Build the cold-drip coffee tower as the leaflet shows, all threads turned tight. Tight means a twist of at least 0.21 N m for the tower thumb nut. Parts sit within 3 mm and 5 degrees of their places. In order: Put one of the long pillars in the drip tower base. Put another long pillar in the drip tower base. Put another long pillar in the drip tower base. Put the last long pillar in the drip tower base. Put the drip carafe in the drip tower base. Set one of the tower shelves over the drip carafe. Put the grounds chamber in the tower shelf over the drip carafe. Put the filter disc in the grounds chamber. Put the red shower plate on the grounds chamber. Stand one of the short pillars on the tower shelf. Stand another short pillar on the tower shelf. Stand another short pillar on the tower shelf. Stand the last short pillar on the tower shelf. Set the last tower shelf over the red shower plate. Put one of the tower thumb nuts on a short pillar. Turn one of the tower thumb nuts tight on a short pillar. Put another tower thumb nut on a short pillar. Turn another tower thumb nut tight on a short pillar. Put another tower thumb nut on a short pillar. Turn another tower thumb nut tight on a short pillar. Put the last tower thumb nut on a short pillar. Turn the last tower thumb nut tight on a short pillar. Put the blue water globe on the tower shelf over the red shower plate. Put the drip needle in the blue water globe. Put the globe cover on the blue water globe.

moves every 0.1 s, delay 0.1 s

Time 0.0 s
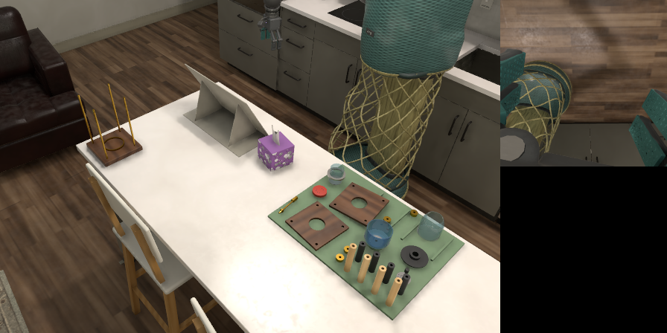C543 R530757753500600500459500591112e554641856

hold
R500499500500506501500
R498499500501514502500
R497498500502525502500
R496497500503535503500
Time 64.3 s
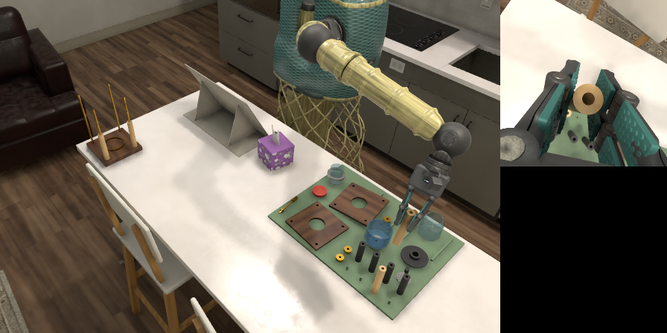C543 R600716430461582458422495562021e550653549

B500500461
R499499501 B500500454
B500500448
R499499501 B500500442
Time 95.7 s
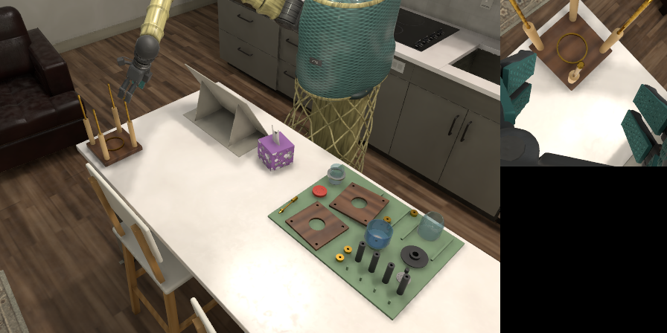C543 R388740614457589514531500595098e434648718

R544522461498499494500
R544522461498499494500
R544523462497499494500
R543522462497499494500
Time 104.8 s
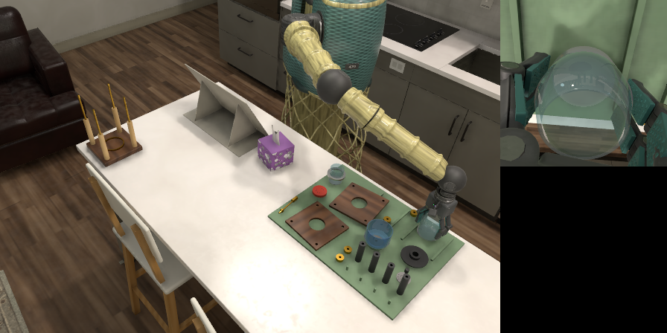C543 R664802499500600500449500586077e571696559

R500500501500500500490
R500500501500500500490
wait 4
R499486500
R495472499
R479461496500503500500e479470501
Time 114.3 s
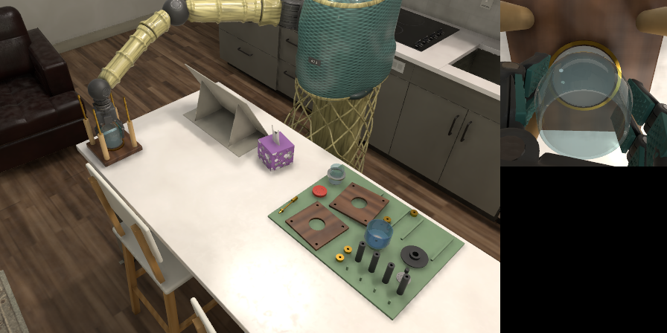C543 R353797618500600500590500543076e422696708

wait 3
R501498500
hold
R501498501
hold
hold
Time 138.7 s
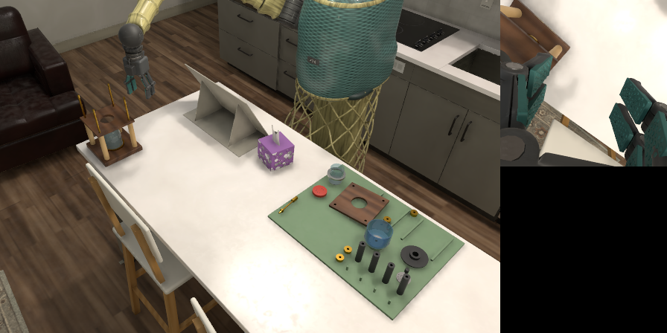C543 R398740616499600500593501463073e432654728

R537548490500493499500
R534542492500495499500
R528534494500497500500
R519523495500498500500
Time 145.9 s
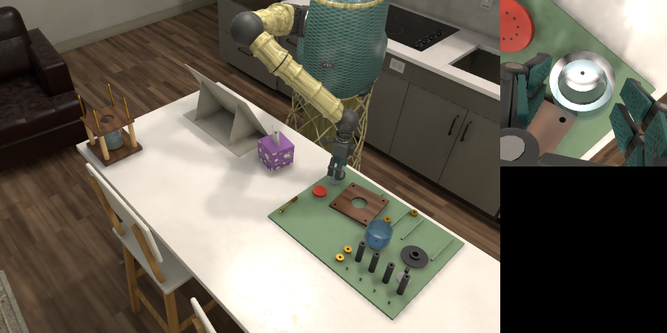C543 R590796567500600500545500589073e499667602

R500501500
hold
R500500500500500500460
R500500500500500500460
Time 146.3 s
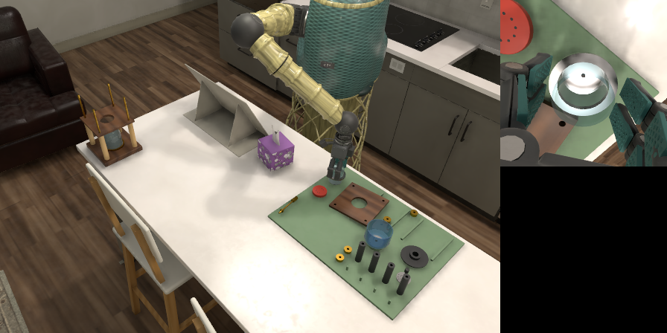C543 R590797567500600500545500589073e499668602

R501500500500500500460
R501500501500500500460
R500500500500500500490
R500500500500500500490
R500500500500500500490
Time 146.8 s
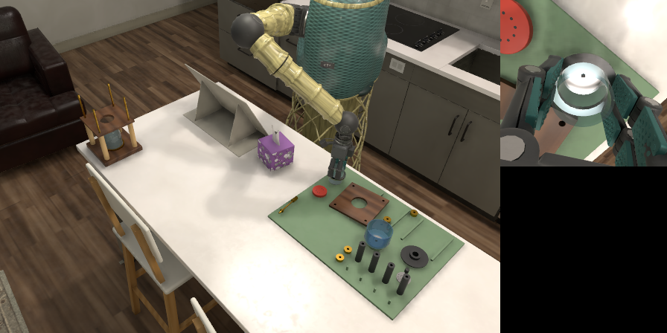C543 R590797567500600500545500589054e499668602

hold
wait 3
R499487500
R495475500500502500500
R476472497500507500500
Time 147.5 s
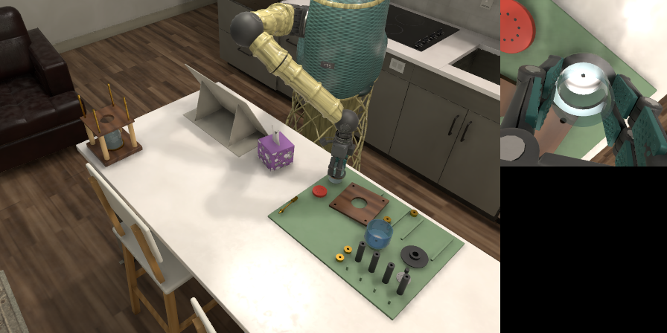C543 R590794567500600500545500589054e499667602

R456475494500512500500
R444478492500515499500
R441480491500516500500
R442481492501516500500
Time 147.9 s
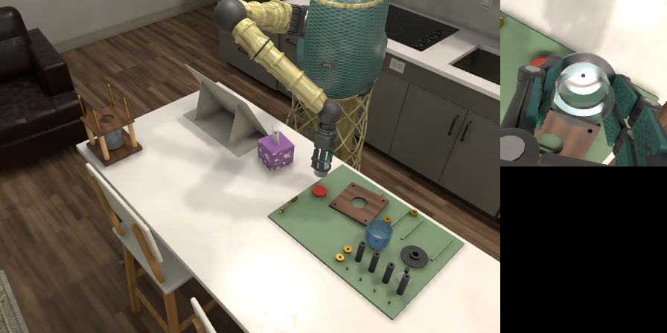C543 R570783564501600500561500579054e484659612

R443480492500516501500
R442481492500516501500
R442480491500515500500
R442481491500516500500
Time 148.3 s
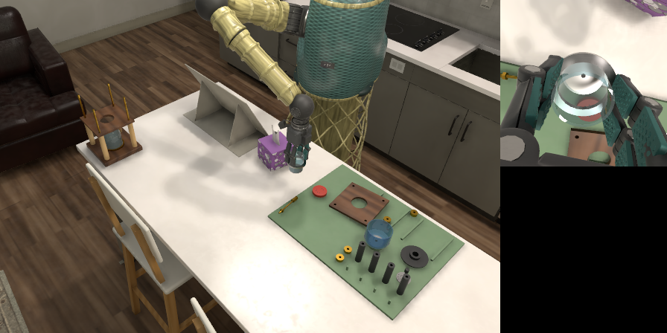C543 R544775561500600500579500562054e468655627

R442481491500516501500
R443481492500515501500
R443480491500516501500
R443480491500516500500
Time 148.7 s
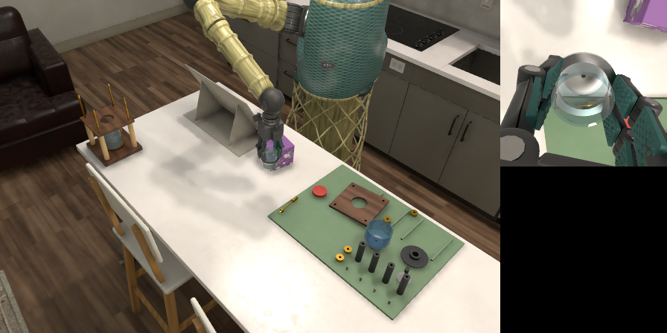C543 R518766557500600500591500541054e455653641

R442481491501516500500
R442481491500516501500
R443481491500516501500
R443480491500515501500
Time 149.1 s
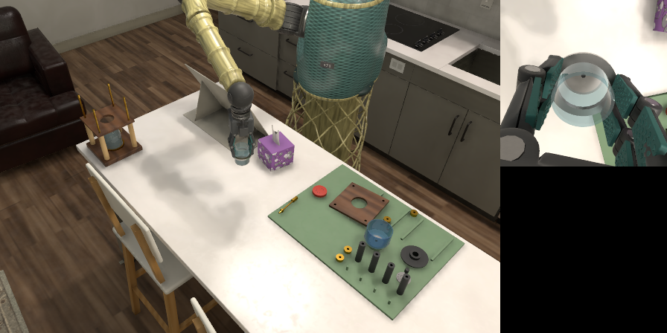C543 R492758553501600500599499517053e447652653

R443480491500515501500
R443480491500516501500
R443481491500516500500
R443481492500516501500
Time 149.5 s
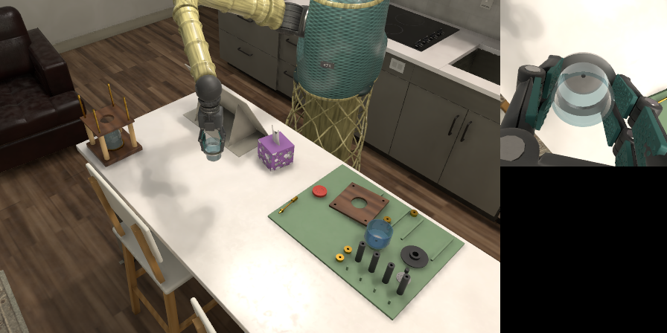C543 R466749549501600500600499493053e442653660

R443481492500516501500
R443480491500515501500
R443480491500515501500
R443480491500515501500
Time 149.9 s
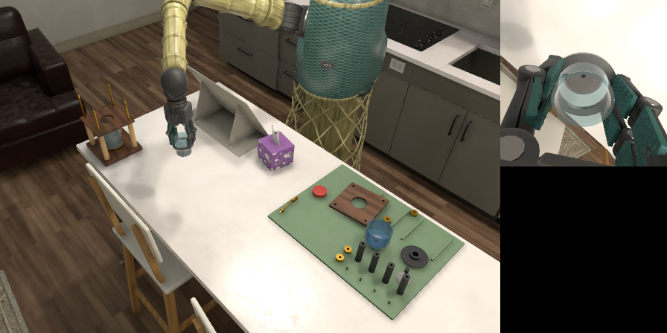C543 R440741545501600501595499469053e440654663

R443481491499514501500
R443481490499511501500
R444480491500508501500
R450482491500505501500
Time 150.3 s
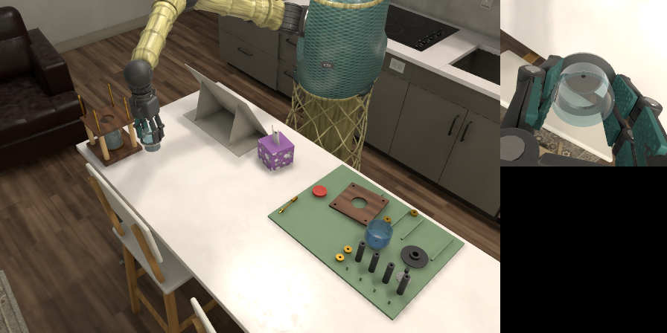C543 R414733542501600500587499451053e440657659

R457484492500503502500
R468488494500502502500
R480492496
R492495498
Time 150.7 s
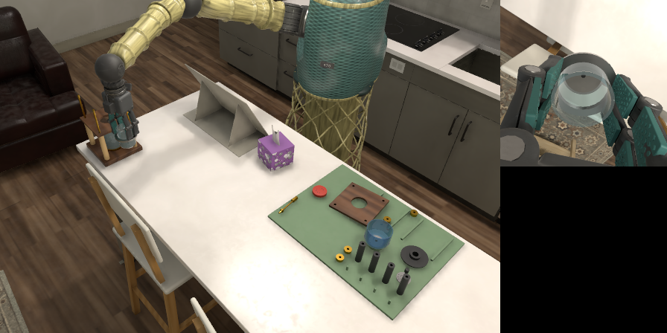C543 R396727539501600500585500447053e443663651

hold
R502499499
hold
B500500499
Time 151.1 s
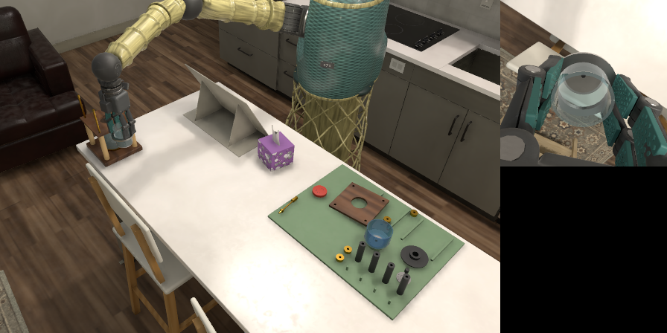C543 R395726539500600500585500447053e443664649

B500500490
B500500474
R499498503 B500500457
R498498505 B500500445
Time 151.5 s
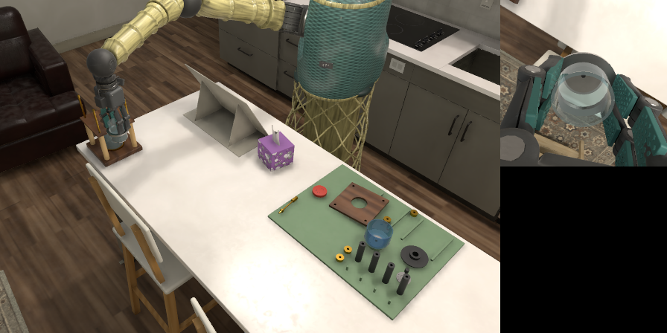C543 R386727550500600501582501442053e441664655

R498499504 B500500439
B500500440
B500500447
B500500459
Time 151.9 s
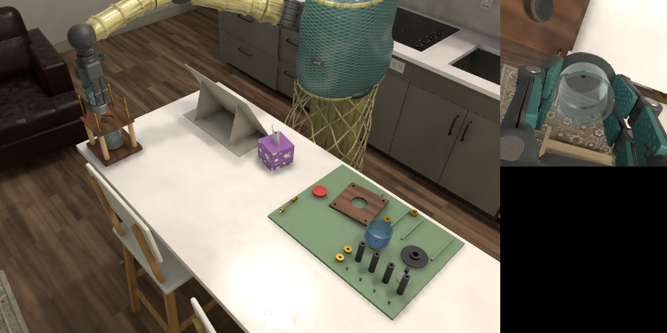C543 R359727593500600500570500429054e433664685

R503498498 B500500476
R503499497
R503500495
hold
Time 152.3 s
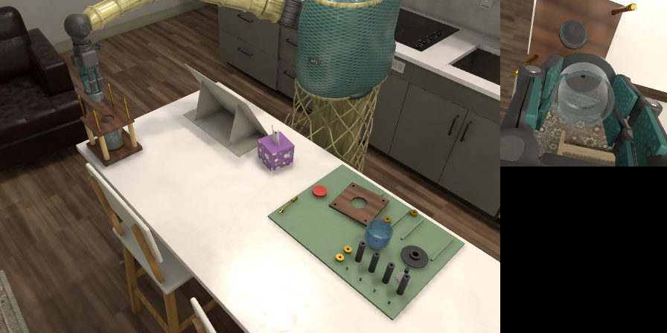C543 R353727608500600500566500425053e432664699

hold
hold
hold
R501499499
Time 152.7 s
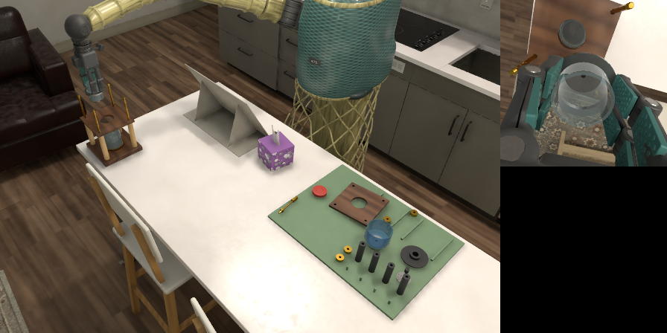C543 R353727607500600500566500425053e432664699

hold
hold
hold
R501507503
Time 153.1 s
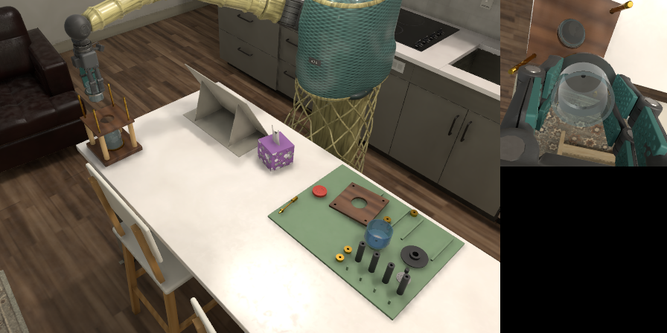C543 R354727607500600500566500425053e432664698

R501518507
R501528512
R500534515
R500538516501500500500
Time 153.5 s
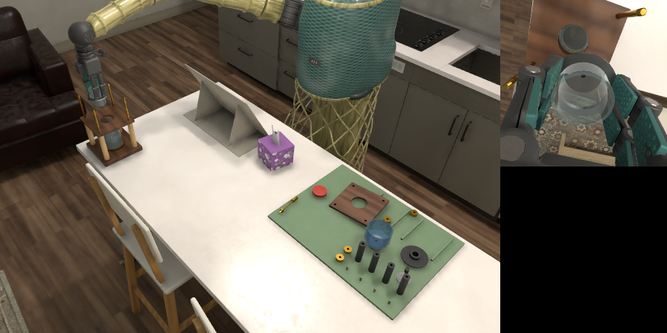C543 R354736611500600500566500425053e430665703

R500538516
R501534514
R501529512500501500500
R502521508
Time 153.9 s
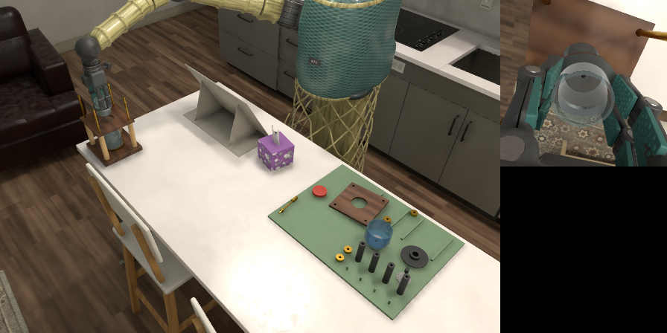C543 R353753617500600501566501425053e427670709

R501513504
R501505501
hold
hold
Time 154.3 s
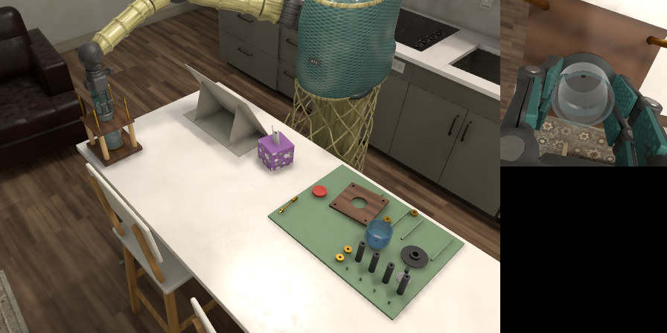C543 R354758619500600501565501424053e426673711

hold
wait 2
R502498499
hold
hold
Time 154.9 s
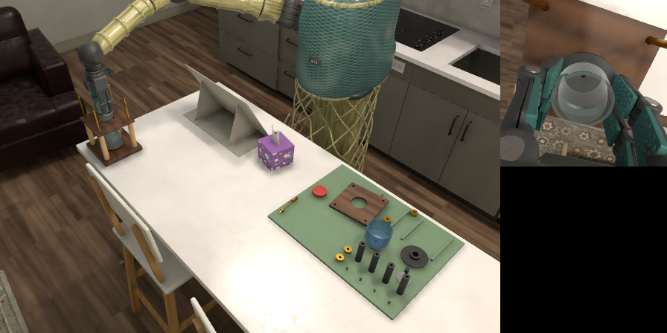C543 R354758619500600501565501424053e426673711

R501499500
hold
R501502500
R501508500
R501514500
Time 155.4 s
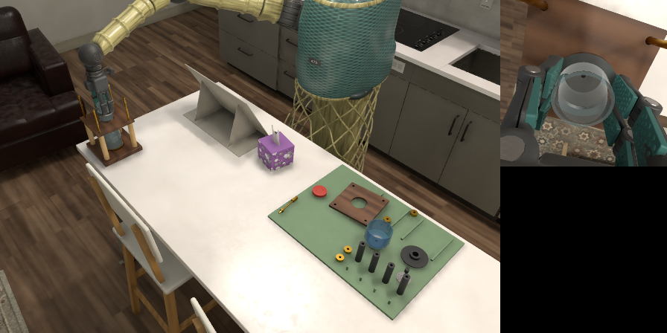C543 R354759619500600501565501424053e426673711

R500518500
R500517500
R501513499
R502507499
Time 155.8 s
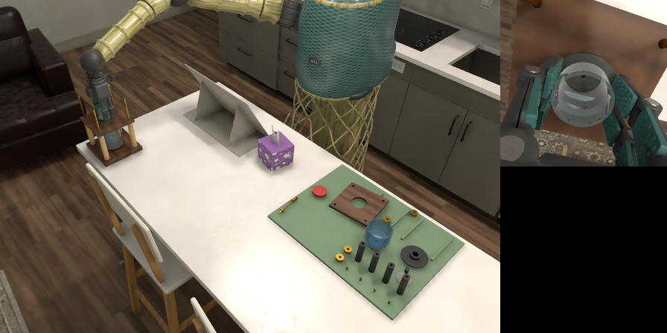C543 R354767619500600501565501424053e425676710

hold
R501499500
hold
hold
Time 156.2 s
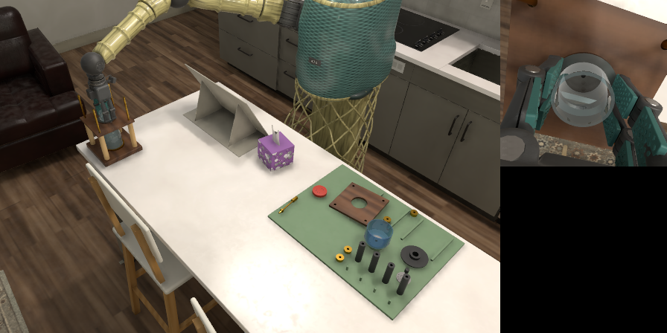C543 R354768619500600501565501424054e425677710

R501500500500500500520
hold
hold
hold
